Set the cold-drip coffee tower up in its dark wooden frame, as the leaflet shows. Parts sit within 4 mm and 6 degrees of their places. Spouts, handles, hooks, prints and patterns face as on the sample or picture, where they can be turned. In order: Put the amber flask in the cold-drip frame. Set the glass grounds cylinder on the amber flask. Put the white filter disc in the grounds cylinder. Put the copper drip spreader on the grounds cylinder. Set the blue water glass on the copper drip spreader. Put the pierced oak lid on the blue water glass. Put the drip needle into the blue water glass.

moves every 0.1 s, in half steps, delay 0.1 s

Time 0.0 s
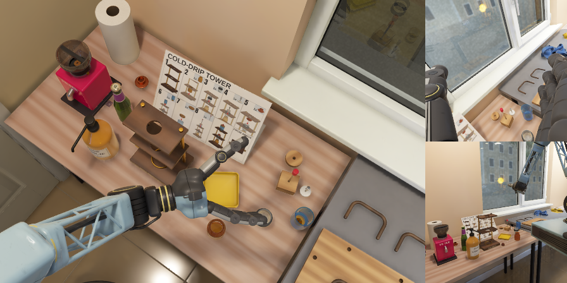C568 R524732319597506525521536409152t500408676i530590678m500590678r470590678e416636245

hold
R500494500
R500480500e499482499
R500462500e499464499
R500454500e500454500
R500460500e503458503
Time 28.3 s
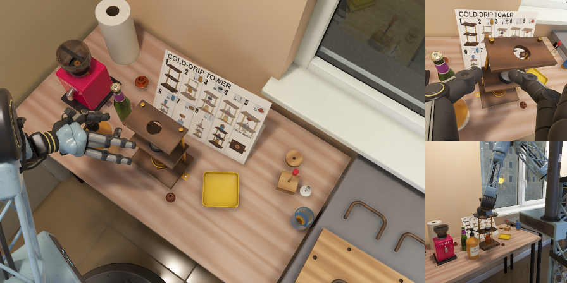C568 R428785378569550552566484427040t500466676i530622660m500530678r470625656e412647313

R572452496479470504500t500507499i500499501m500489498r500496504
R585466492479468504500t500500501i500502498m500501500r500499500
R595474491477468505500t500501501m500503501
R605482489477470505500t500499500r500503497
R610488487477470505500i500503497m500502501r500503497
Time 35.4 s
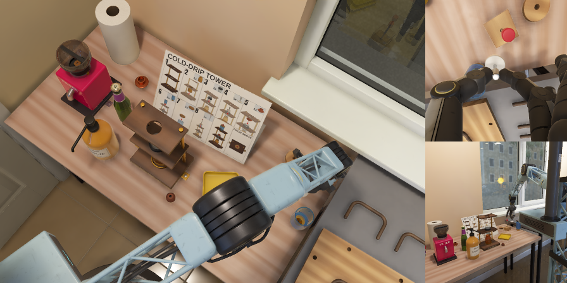C568 R581828343500600502581499559008t500483675i530598675m500514678r470598675e507683290

R394462484499538501500
R390472485499538501500i500499500
R388476486499538501500
R387482485499538501500
R387486488499538501500i500499500
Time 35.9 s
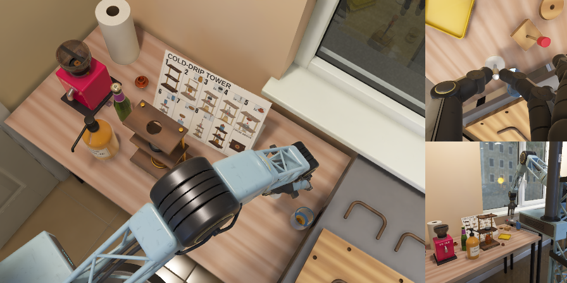C568 R553819338501600502596499528008t500483675i530596676m500514678r470595677e489663292

R388490489497538503500
R387492491497538503500
R387496491500536503500
R387496491500536500500
R387498491499538501500
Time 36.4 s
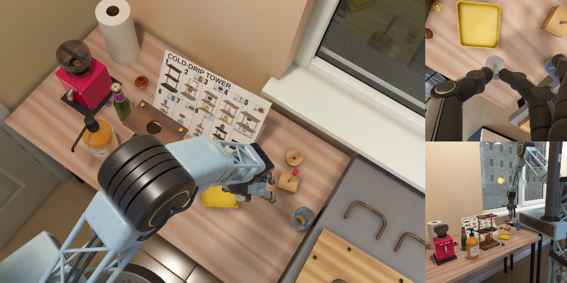C568 R527817336501600502600499498007t500483675i530595676m500514678r470595677e474654295

R386500492499538501500
R385502492499538501500
R387502491499536501500
R387502493499536501500
R387504496499538501500
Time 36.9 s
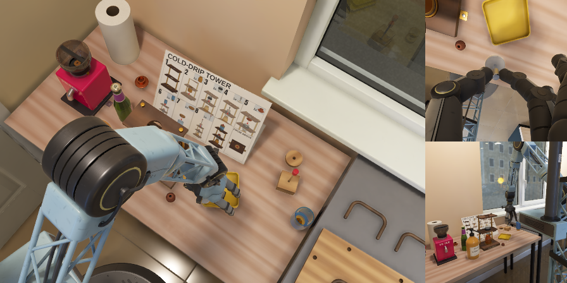C568 R495818334501600502592500462007t500483675i530595676m500514678r470595677e452645300

R385508498500538500500
R387512496500536500500
R387514499499536501500
R388518501499536501500
R390526505500536500500
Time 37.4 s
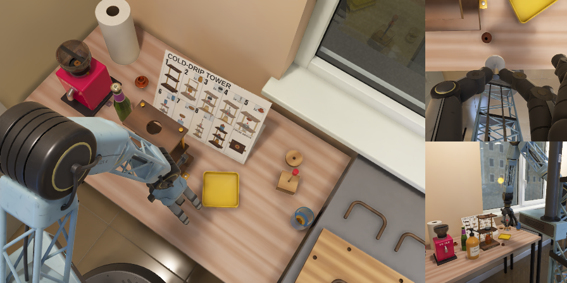C568 R466820333501600501574500433007t500483675i530595676m500514678r470595677e434643306

R392532508500534500500
R405544518499530501500
R422554523499524501500
R447566532500514500500
R471572537501506501500
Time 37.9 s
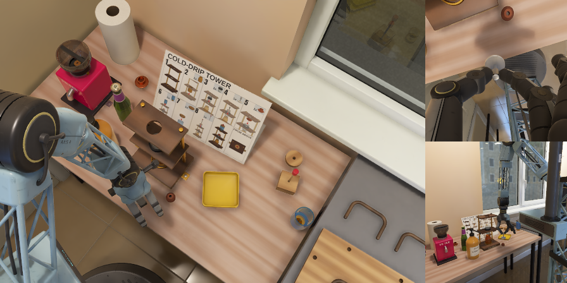C568 R443830337502600500555499417007t500483675i530595676m500514678r470595677e423649315

R486578539501502501500
R493580541
R493574535
R496562527
R498548516
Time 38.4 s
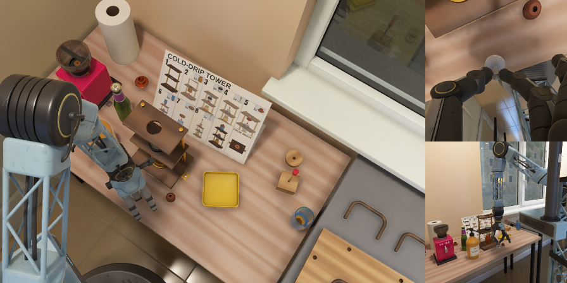C568 R438851347502600500553499415007t500483675i530595676m500514678r470594677e427669333

R500538506
R500530500
R500522500
R500512500
R500504500
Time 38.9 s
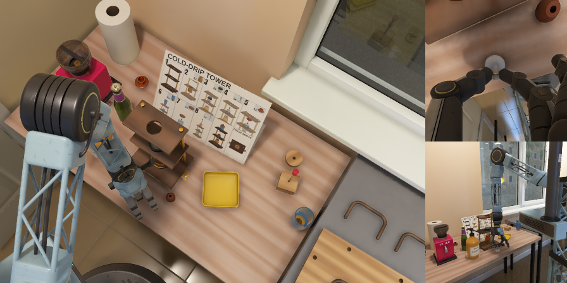C568 R438860348502600501553500415007t500483675i530595676m500514678r470594677e433676337

hold
hold
R500498500t500505498m500491496
R500496500t500499500m500499500
Rm500501500
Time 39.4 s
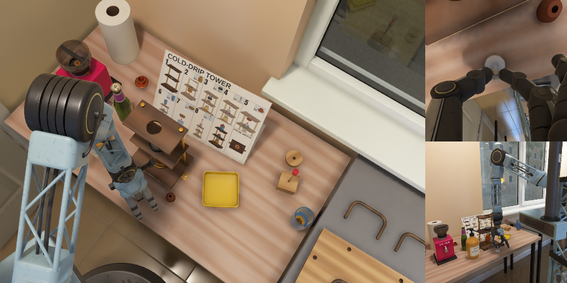C568 R438860349502600501553500415008t500483675i530595676m500514678r470594677e433676337

hold
Rt500499500m500501500
hold
Rt500495500i500502499m500505500r500502499
R500500500501500499500t500494500i500515492m500506500r500516491
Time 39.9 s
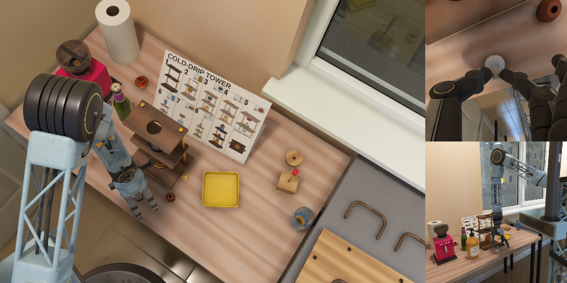C568 R438859349502600501553500415012t500481676i530595676m500516678r470594677e433676337

R499500499504500493500t500495500i500517491r500519489
R497500497509500486500t500498500i500516490r500519488
R496500496514500477500i500515489r500515489e472504505
R496502496517500472500i500513490r500512491e457510514
R493502496520500466500i500510492
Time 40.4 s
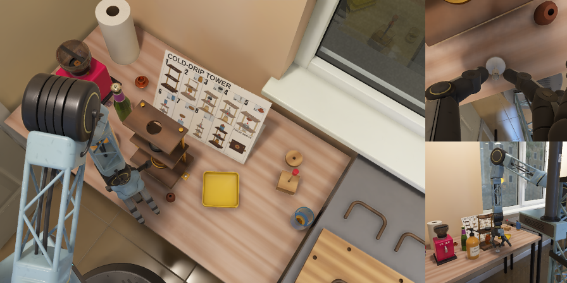C568 R438860348513599508553500415023t500476676i530616663m500522678r470618662e428677338

R493502496521500465500r500505496
R494502494521500465500i500503498
R496502496521500465500
R494504494520500463500
R493504496521500462500t500502500m500497500
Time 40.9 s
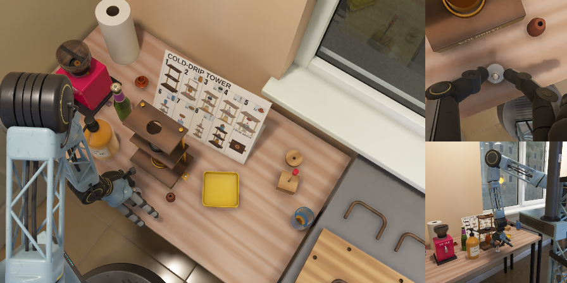C568 R437860348540588525553500415023t500476676i530625656m500522678r470624657e411686344

R496504496521502465500t500505500m500494500
R496506496521500468500
R497504497516500473500t500505500m500494500
R497502497511500480500t500505500m500494500
Rt500505500m500494500
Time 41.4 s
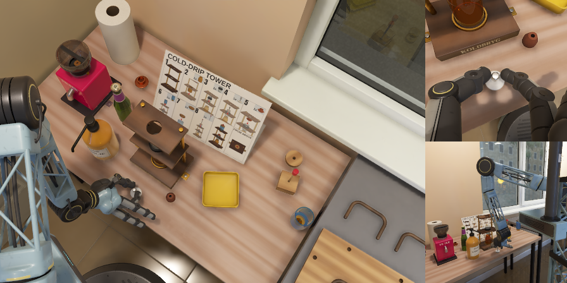C568 R436860348561569538553500415012t500481676i530625657m500516679r470624657e391701349

Rt500501500m500497499
Rt500504498i500498501m500491496r500497502
Rt500508496i500494505m500485493r500494505
Rt500511495i500492506m500482492r500493506
Ri500492506r500492506
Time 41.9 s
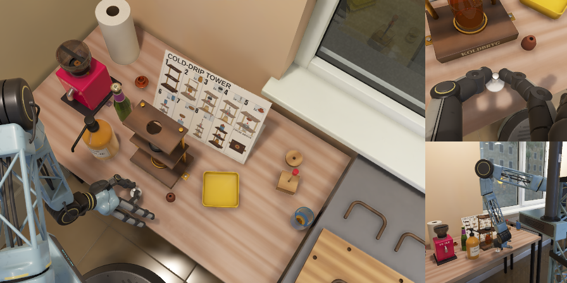C568 R436860348563567539553500415008t500482676i530621660m500513678r470621660e390702349

R500498500t500511496i500492506m500482492r500492506
R500486500501500499500i500492505r500492506
R499470501i500492505r500492505
R499454507504500493500i500492505r500492505
R498446513507500487500i500492505r500492505
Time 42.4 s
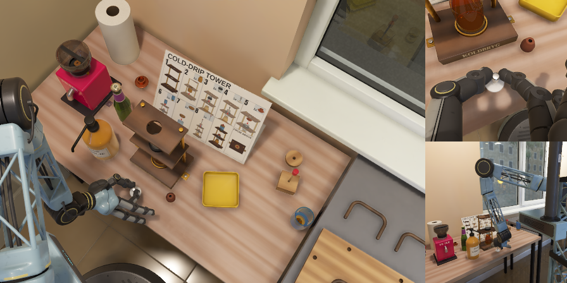C568 R436856348564566540553500415007t500483675i530609668m500513678r470609669e389698347

R497444517509500483500i500492505r500492505e456474478
R496440518510500482500i500492504r500492504
R496434521513500479500i500491504r500495502
R496428524516500476500r500497501
R496418530519500470500r500496501
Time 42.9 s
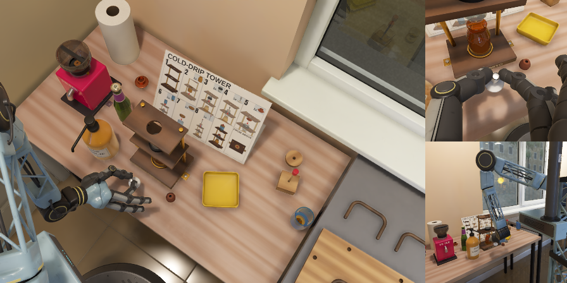C568 R435840353572552545553500415007t500483675i530597675m500513678r470598675e379691341

R496410532519500468500
R494408534521500468500
R496412532520500469500e451492476
R496426530517500472500e455498480
R496438524516500476500
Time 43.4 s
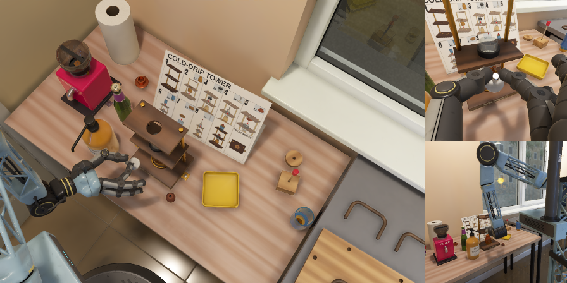C568 R434817361582524551553500415007t500483675i530595676m500513678r470594676e368686335

R497454517513500482500
R500468511509500486500
R500484506
R500494503
hold
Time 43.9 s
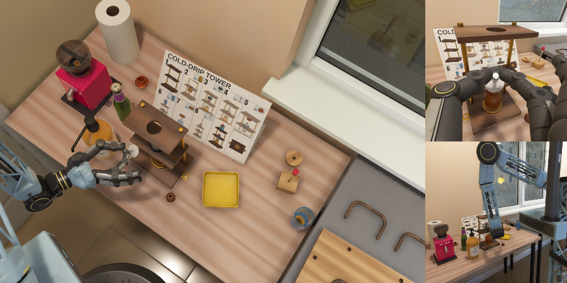C568 R434808365584511553553500415007t500483675i530595676m500513678r470594676e364686334

hold
R517500509
R532500519
R545502526
R548502529501500501500
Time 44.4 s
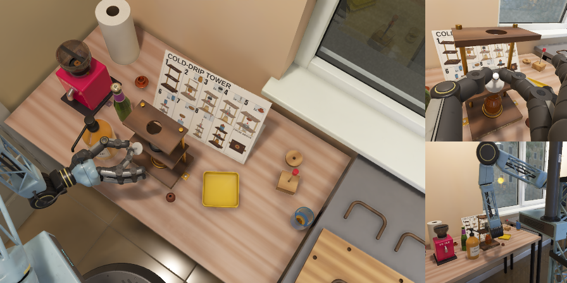C568 R439808368584510553553500415007t500483675i530595676m500513678r470594676e368687335

R549500530
R548498531
R546500527
R541500524
R527504516497500506500
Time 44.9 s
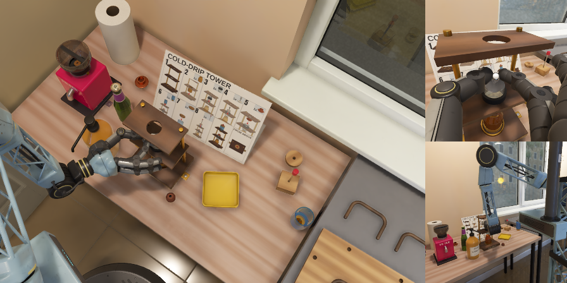C568 R451808375584510552553501415007t500483675i530595676m500513678r470594676e376687339

R515506510494500511500
R507508504491500514500e521468490
R508510503490500515500e524466487
R507510504489500517500e528464486
R507510504490500518500
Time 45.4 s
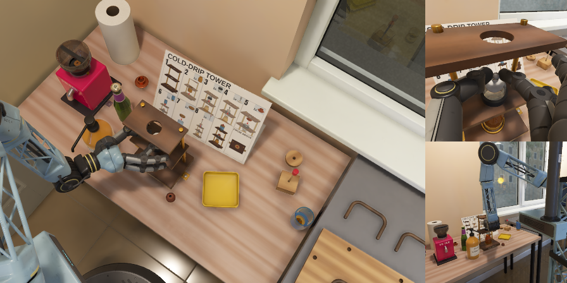C568 R454811377583522551552501415007t500483675i530595676m500513678r470594676e381682338

R508510503490500518500
R508512503490500518500
R507512504489498517500
R507512504489498517500
R507512504489500520500
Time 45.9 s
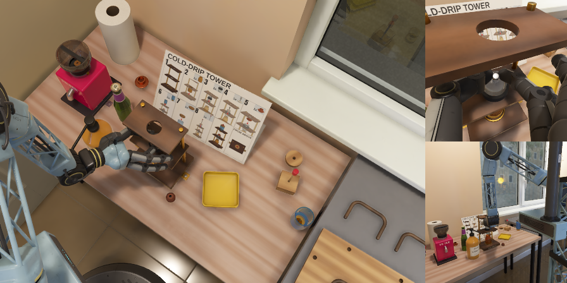C568 R456815378578540549553501415007t500483675i530595676m500513678r470594676e391673334

R510510504489500520500
R508510506490500518500
R507510504489500517500t500508497m500486494
R506510503491500514500t500503499m500495498
R504508501493500513500t500499500m500501500
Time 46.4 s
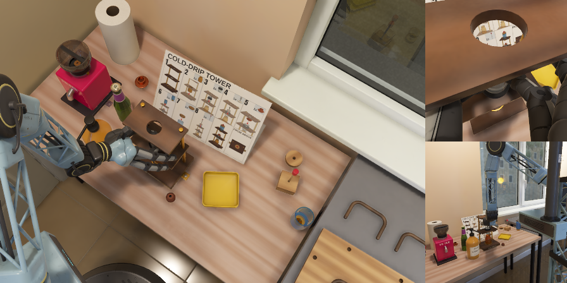C568 R457818379571556544552501415007t500483675i530595676m500514678r470594676e400666331

R503504500
Rt500499500
Rt500499500m500500499
Rt500497500i500504498m500503500r500504498
Rt500492500i500512494m500509500r500512494
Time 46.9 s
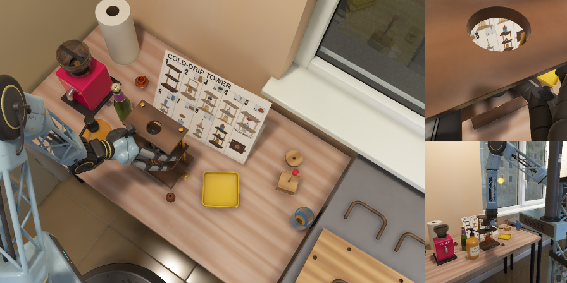C568 R458819380569559543552501415012t500480676i530595676m500516678r470595676e402665330

Rt500492500i500520489m500509500r500516491
R500500500t500495500i500517490m500506500r500521488
Rt500499500i500514490m500502500r500514491
Ri500511492r500511492
Ri500509494r500508494
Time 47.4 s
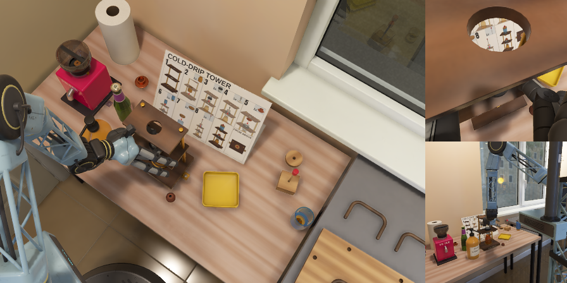C568 R458819380569559543552501415026t500474676i530618662m500524678r470618663e402665330

R500498500i500506495
R499498499
R496498496i500502498r500501499
R486498489r500501499
R475498483
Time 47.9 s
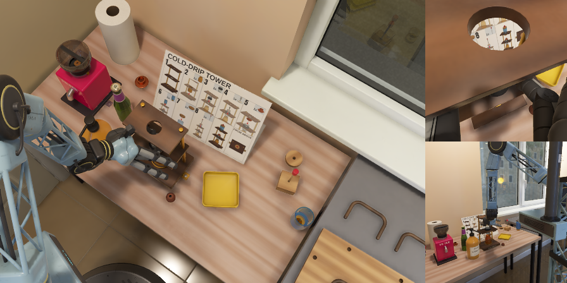C568 R456818379569559543552501415026t500474676i530621660m500524678r470624657e401665330

R458498474e470496493
R445498467e462494490
R438494463500498500500e462488484
R441486463499494501500t500499500e469480477
R444468468496486504500t500496500m500504500
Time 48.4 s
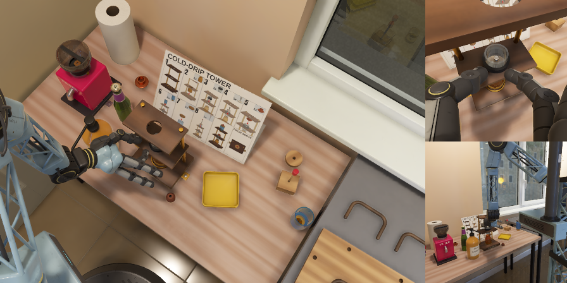C568 R443817371568559544554501416026t500474676i530623659m500524678r470625657e393662326

R445446476494476506500t500493500m500507500
R448430481494470508500t500490500m500510500
R453424490493466510500t500488500m500511500
R460424503490464510500
R466424517489464508500
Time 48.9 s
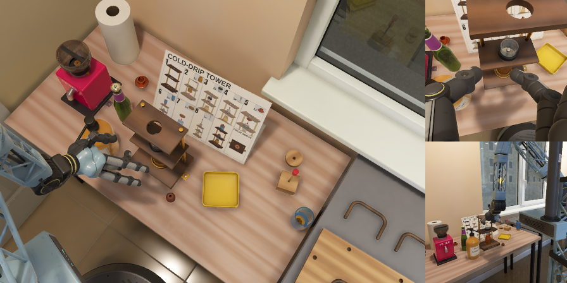C568 R430800367550566556574500433050t500462676i530623659m500536678r470625657e397642305

R471426531489464508500
R480430542487464510500
R485432554487464510500
R490434564487464510500
R492440575486464508500
